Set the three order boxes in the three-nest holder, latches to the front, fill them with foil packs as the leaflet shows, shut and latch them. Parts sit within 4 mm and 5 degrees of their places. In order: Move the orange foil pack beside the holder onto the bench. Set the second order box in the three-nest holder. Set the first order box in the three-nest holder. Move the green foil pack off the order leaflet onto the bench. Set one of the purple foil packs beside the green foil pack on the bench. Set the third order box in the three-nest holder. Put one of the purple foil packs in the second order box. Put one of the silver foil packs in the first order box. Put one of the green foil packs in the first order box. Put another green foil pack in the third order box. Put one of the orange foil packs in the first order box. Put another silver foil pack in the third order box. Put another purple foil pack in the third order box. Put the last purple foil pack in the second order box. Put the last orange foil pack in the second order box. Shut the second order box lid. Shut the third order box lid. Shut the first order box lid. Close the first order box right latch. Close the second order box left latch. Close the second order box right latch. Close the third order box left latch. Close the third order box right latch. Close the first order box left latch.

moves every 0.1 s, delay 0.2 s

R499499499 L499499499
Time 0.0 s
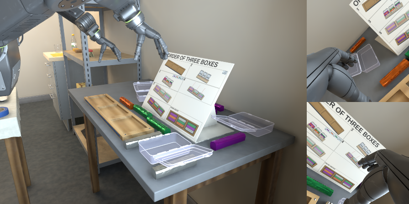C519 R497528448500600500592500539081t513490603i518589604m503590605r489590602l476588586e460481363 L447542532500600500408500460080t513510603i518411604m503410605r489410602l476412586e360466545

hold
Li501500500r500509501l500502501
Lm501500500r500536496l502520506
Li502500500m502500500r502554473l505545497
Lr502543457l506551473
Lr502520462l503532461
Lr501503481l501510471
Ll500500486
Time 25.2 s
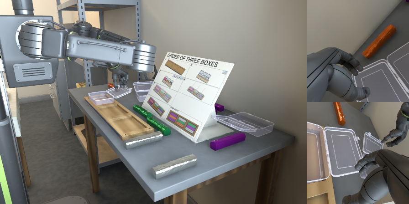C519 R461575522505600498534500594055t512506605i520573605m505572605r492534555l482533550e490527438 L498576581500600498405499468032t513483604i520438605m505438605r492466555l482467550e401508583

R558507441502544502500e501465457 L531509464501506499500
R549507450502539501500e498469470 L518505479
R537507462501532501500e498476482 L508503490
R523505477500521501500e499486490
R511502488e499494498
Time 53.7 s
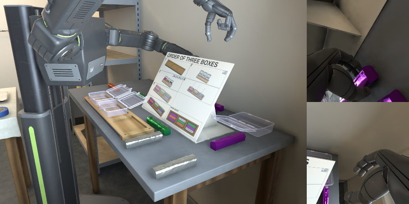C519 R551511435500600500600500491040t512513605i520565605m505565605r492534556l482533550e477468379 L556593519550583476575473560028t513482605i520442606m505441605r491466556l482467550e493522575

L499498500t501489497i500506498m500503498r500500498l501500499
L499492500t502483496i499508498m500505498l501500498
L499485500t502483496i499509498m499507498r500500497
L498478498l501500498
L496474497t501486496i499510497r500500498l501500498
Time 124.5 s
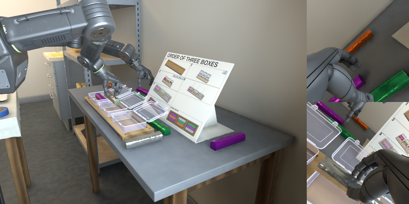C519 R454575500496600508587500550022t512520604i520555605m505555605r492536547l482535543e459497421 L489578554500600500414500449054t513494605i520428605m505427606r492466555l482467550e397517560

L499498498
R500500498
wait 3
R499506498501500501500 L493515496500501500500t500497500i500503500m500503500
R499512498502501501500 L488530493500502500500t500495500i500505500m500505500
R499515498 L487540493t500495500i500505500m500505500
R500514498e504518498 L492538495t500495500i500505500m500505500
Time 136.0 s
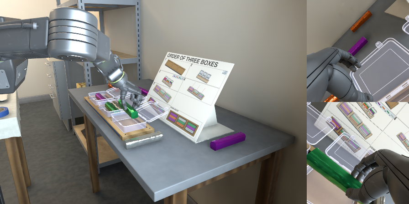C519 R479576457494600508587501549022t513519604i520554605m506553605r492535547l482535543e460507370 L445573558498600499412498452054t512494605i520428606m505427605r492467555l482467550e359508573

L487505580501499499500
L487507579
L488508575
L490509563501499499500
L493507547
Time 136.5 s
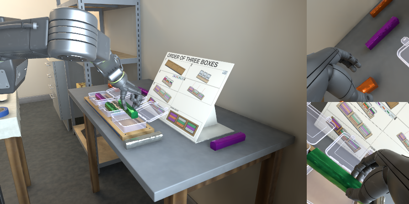C519 R479576457494600508587501549022t513519604i520554605m506553605r492535547l482535543e460507370 L441576590499600499413499451054t512494605i520428606m505427605r492467555l482467550e348512573

L496504528
L498501513
hold
hold
hold
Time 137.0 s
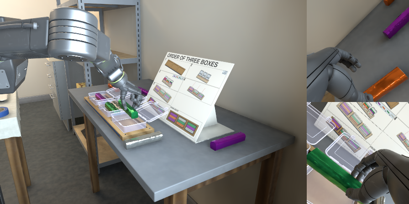C519 R479576457494600508587501549022t513519604i520554605m506553605r492535547l482535543e460507370 L438578606500600499413500450054t512494605i520428606m505427605r492467555l482467550e349513573

hold
hold
R500500498 L500499497
hold
L500499497
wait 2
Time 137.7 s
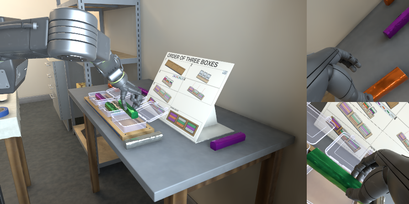C519 R479576457494600508587501549022t513519604i520554605m506553605r492535547l482535543e460507370 L438578605500600500413500450054t512494605i520428606m505427605r492467555l482467550e349513573

hold
R500506499500500501500 L496515498t501496500i500504500m501505500
R500512499499500502500 L494531498
R501516499 L494539498t500496500i500504500m500505500
R501515498 L496536499t500496500i500504500m500505500
R502511496 L498524499t500496500i500505500m500505500
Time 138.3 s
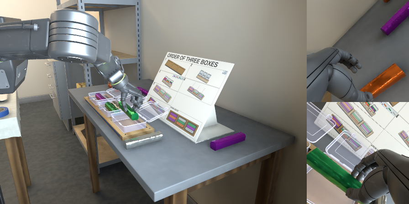C519 R479578457493599507587503549022t513519604i520554605m506553605r492535547l482535543e460508370 L438584605500600500413500450047t513491605i520431606m506432606r492467555l482467550e349514574

R501507495499500500500 Lt500496500i500505500m500505500
R500505496496500498500i499493498m499490496r500501500 Lt500496500i500505500m500505500
R499506498494500496500 Lt500496500i500505500m500506500
R498509501494500496500 Lt500496500i500506500m500506500
R498513502495500497500 Lt500495500i500506500m500506500
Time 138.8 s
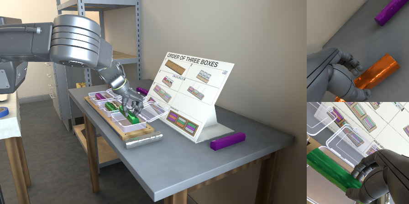C519 R480582456493600505587504549022t513519604i520554605m505553605r492536547l482535543e460510371 L437592605500600500413500450034t513486605i520438606m505439606r492467555l482467550e352516574

R499515501 Lt500495500i500506500m500506500
R499516500 L499497498t500499500i500506500m500504500
R499511499 L499488498t500498499i500502499m500502499
R498506499 L499478499t500492498i500503499m500503498
L499471499t501485497i499504499m500505498r500500498l500500498
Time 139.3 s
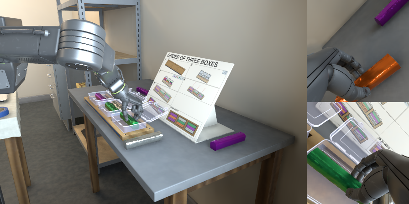C519 R479588457496600499587504549022t513519604i520554605m505553605r492536547l482535543e462512375 L437592605500600500413500450025t513483605i520446606m505446606r492467555l482467550e352516574

L499471499t501482496i499507498m499508497
L500478499r500500497l501500498
Li499509497m499509496l501500498
Lr500500498
Li499508498r500500498l500500498
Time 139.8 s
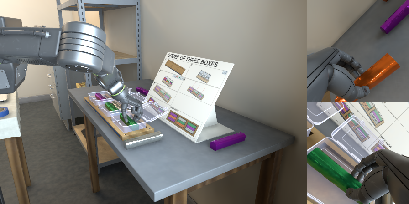C519 R479589457496600499587504549022t513519604i520554605m505553605r492536547l482535543e462514375 L437583605500600500413500450022t513480604i520446605m505446606r492467553l483467548e349514573

hold
Lm500508497r500500498l500500498
hold
Rt500512498i499494499m500492497 L499497497
R500500499t500504499i500498499m500497499 L500491487r499499499l500499499
R500501499t500499500i500501500m500501500 L502483474
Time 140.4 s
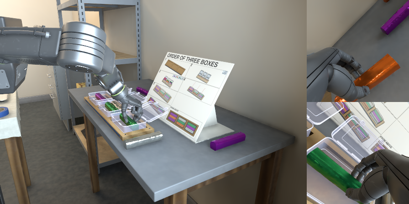C519 R479589457496600499587504549022t513519604i520554605m505553605r492536547l482535543e462514375 L437582605500600500413500450022t513481604i520446605m505446605r492467549l482467545e348514573

Ri500502500m500502500 L505473457
Rt500499500i500502500m500502500 L507466443501501501500
R499497499t500498500i500503500m500502500e500496502 L508464433r500499499l500499499
R499492499t500495500i500507500m500507500r500499501l500499501e500493500 L508467426
R500481499500499500500t500491500i500512500m500513500r500499504l500500502e499487498 L508471423
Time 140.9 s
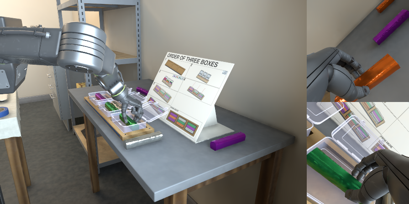C519 R479589457496600499587504549027t513516605i520556605m505556605r492536547l482535543e462514375 L439574592500600500413500451022t513481604i520446606m505446605r491466549l482466544e345514573

R500472497500496500500t500489500i500514500m500515500r500499503l500499503e497481493 L508476421501500501500
R503469491500485499500t500493500r500499505l501498505 L509481420
R506473483500472499500t500498500r500499504 L509487418501501502500r500499499
R509481474500459500500r500499504l500500502 L509492418
R511486469501452500500l500500502e480487460 L509496419e555486495
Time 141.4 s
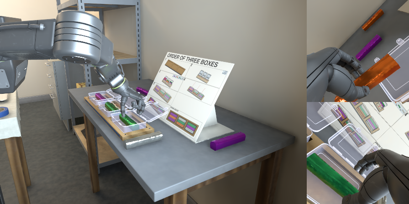C519 R480581455497600498583504556054t513505605i520572606m505572606r492534552l482533547e461508373 L442564562499600502413500451022t513481604i520446606m505446605r492465548l482465543e349511573

R513490466502450500500e481496464 L508501422e562482489
R515492465503451499500e483512468 L508504426500500501500e567474483
R517496464503451499500 L508508426e573463473
R516499463503449499500 L508513425500500501500e580456460
R515501464503447500500 L507519425501501501500e582455447
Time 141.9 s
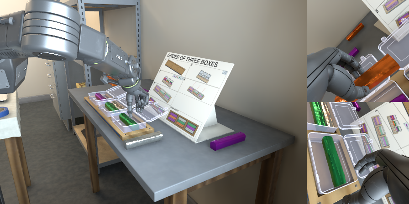C519 R485576443498600496533504594054t513506605i520572605m505572605r492534555l482533550e454504358 L446564531497600503413499451022t513481604i520446606m505446605r492464547l482465543e371505571

R513502466504447500500 L507524428e580464438
R510503473503453500500 L505526438501500501500e568478439
R507504480503462500500 L504523452e552487447
R503503488501474500500 L502516468500500501500e533493462
L500509483e517496479
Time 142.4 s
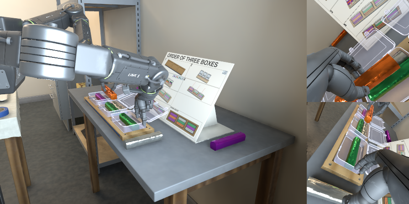C519 R491577430500600500466500594054t513506605i520572605m505572605r492534555l482533550e453514355 L450572503496600504413498451022t513481604i520446606m505446605r492464547l482465543e402490552

hold
hold
hold
hold
hold
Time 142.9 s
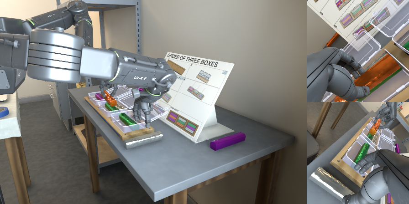C519 R491578427500600500451500587054t513506605i520572605m505572605r492534555l482533550e455515358 L450575496495600504413498452022t513481604i520446606m505446605r492464547l482465543e411488542

L499499501
L499499503
R498499501
hold
L498500501m500507498r500499500
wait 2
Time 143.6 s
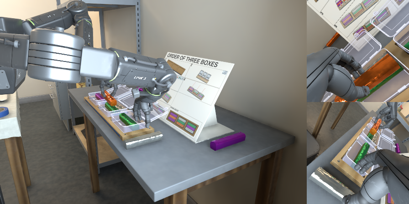C519 R491578428500600500451500587054t513506605i520572605m505572605r492534555l482533550e455515358 L450575497495600504413498452022t513481604i520446606m505446605r492464547l482465543e410488543

hold
R499516501500499500500t500504500i500495500m500495500 L493505497501499500500
R500532501 L489510494503498500500e512501486
R499541501t500504500m500495500 L488514493e514499482
R499537500500499500500t500504500i500495500m500495500 L492514494e513498481
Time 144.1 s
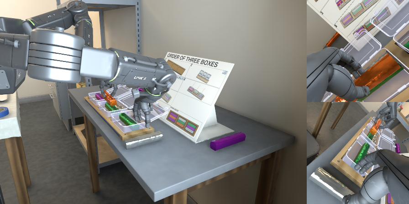C519 R491579428500600500451500587052t513507605i520571605m505572606r492534555l482533550e455516358 L450576497495600504413498451022t512481604i520446606m506446606r492464547l482465543e410488542

R499524500t500504500i500495500m500495500 L496511495
Rt500504500i500495500m500495500 L499508495
Rt500504500i500495500m500495500 L499508497496500498500
Rt500504500i500494500m500495500 L499509500493500496500
Rt500505500i500494500m500494500 L498510503493500496500
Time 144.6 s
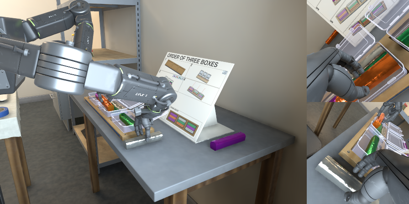C519 R492592428499600500449500586038t513513605i520563606m505563606r492534555l482533550e456522362 L447581495495600507413499450022t512481604i520446606m506446606r492464547l482465543e415488536

Rt500505500i500494500m500494500 L497510503495500497500
R499500500t500505500i500494500m500494500 Lt503484496i499508497m499508497
R499498499t500501500i500499500m500499500 L498503501
R499489500t500507499i499497499m500497499
R499479500t501513497i499495498m500495497r500500498l500500498
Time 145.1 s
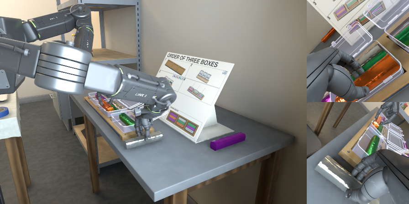C519 R492592428500600500449500586025t513518605i520556606m505556606r492534555l482533550e456522362 L447585495499600500413499450022t512481604i520446605m505446606r492464547l482465543e414492540

R499471501t501517495i499492497m500493496
R498471500m500493497r500500497l501500498
R498479500t501516496i499491498m500492498l501500498
Rr500500498
Rr500500498l500500498
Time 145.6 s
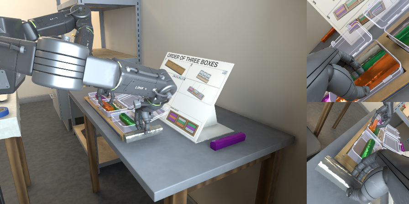C519 R492585428500600500449500586022t513520604i520555605m505555605r492533553l482533548e455519360 L447585495499600500413499450022t513481604i520446605m505446606r492464547l482465543e414493540

hold
Rm499492497r500500498l500500498
hold
L499500500t501492499i500504499m500504499
Rr500501498l500501498 L499501500t499500500i500501500m500501500
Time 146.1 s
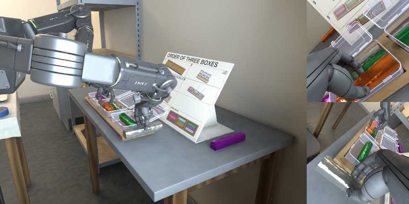C519 R491582428500600500449500586022t513520604i520554606m505554606r492533550l482533545e455518359 L447585495499600500413499450022t513481604i520446605m505446606r492464547l482465543e414493540

Lt500501500i500499500m500499500
Lt500501500i500498500m500498500
L499498501t500501500i500497500m500497500
Rr499501500l500501500 L499495501t500502500i500497500m500497500
L499487501t500507499i500491500m500490499r500502502l500500502
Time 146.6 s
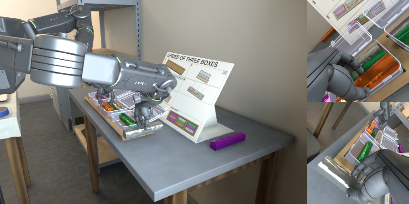C519 R491582428500600500449500586022t513520604i520554606m505554606r492534548l482534543e455518359 L447585495499600500413499450027t513483605i520444605m505444606r492464547l482465543e414493540

L499476502t500512500i500486500m500485499r500501503l500501503e490481503
L505470513t500510500i500487500r500502505l500502505e482475509
Rr500501499 L512470530t500505500r500500504
L521475549r500500502l500500502e461489537
L528481563m500499500r500500502l501500501e454513550
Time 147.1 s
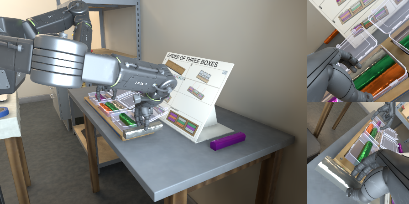C519 R491582428500600500449500586022t513520604i520554606m505554606r491535548l482535543e455518359 L448578497499600500413499450053t512494605i520429605m505429605r492466551l482467547e411488541

L531486571l501500501e451533555
L533491575500500499500r500500502e454541549
L532495577l500500501e460540538
R499499500 L533498578r500500501l500500501e470530525
L532500577501500499500
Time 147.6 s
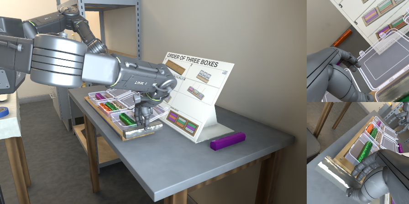C519 R491582428500600500449500586022t513520604i520554606m505554606r491536547l482535543e455518359 L460572521499600499413498450054t512494604i520428605m505427605r492466554l482467549e394492559

L533501577r500501501
L533503576
L534505576
L533509574e514513495
L532512572e522515491
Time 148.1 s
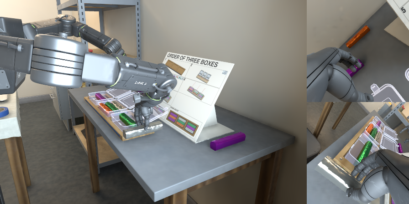C519 R491582428500600500449500586022t513520604i520554606m505554606r491536547l482535543e455518359 L473572552498600499413498451054t512495604i520428605m505427605r492466555l482467550e386501566

L529514564501500498500e525518489
L523514551
L516510534
L508506518
hold
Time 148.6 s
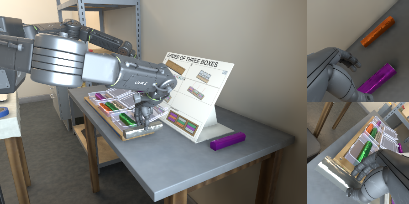C519 R492582428500600500449500586022t513520604i520554606m505554606r491536547l482535543e455518359 L485577578499600499413498451054t512495604i520428605m505427605r492466556l482467550e393507563

L501501501501500499500
L500500499
hold
hold
hold
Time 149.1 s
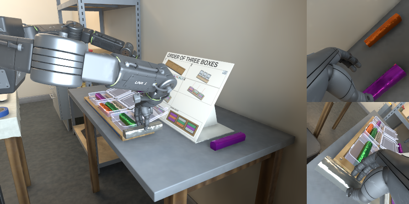C519 R491582428500600500449500586022t513520604i520554606m505554606r491536547l482535543e455518359 L487578581500600500413500451054t512495604i520428605m505427605r492466556l482467550e395510562

L499499498
hold
L499499498
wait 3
L498516499500497500500t500495500i500505500m500505500
L497531499500495500500
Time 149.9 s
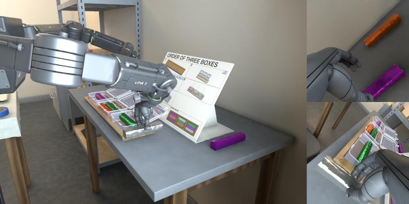C519 R491582428500600500449500586022t513520604i520554606m505554606r491536547l482535543e455518359 L487578581500600500413500451054t512495604i520428605m505427605r492466556l482467550e395509562

L497540499500495500500t500495500i500505500m500505500
L498536500t500495500i500505500m500505500
L498524500t500496500i500505500m500505500
Lt500496500i500505500m500505500
L499504499t500496500i500505500m500505500
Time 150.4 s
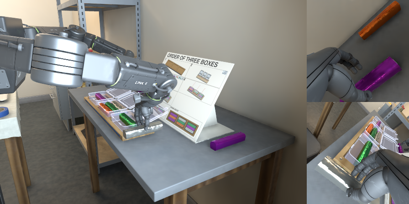C519 R492582428500600500449500586022t513520604i520554606m505554606r491536547l482535543e455518359 L486590581500600500415500447041t513488604i520435605m505434605r492466556l482467550e397515560

Lt500496500i500505500m500505500
Lt500496500i500505500m500505500
Lt500496500i500505500m500505500
Lt500496500i500505500m500505500
L498497500t499500500i500506500m500505500
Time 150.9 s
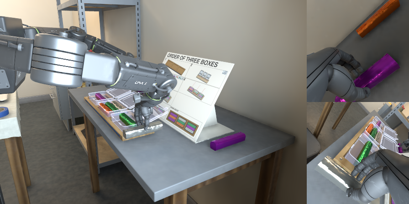C519 R491582428500600500449500586022t513520604i520554606m505554606r491536547l482535543e455518359 L486592581500600500415500447027t513482605i520442605m505442605r492466556l482467550e398517560

L498487499t500496499i500502499m500501499e501491500
Re502499503 L497475498t501489497i499503498m500503498r500500498l500500499e497485503
L495464489t502482496i499504498m500504498l501500498e489481507
L490459478i499506498m500506497r500500497e484480510
L484458461501500501500t501486497i499508498m500507498l501500498e479478511
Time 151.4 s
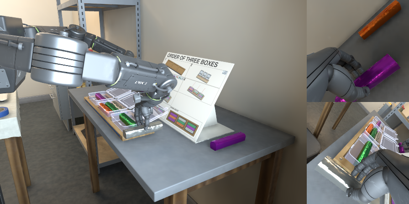C519 R491582428500600500449500586022t513520604i520554606m505554606r491536547l482535543e455517359 L486588581500600500416500446023t513481604i520445605m505444605r492466555l482467549e397514560

L479459446501501501500m500508497r500500498l500500498e480474509
L476463434501501501500r500500498l500500498
L476468428501501501500r500500498l500500498
L478473424501501501500
L480478422501501502500r500500498l500500498
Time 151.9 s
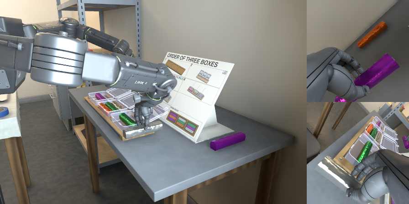C519 R491582428500600500449500586022t513520604i520554606m505554606r491536547l482535543e455517359 L480572563500600501415501447022t513480604i520445605m505445605r492467551l482467546e390505564

L482482420501501502500e519484486
L483486418501501502500e527480479
L485490417r500499499l500499499e534480473
L486493417501501501500e539481466
L488496417501501501500e543474456
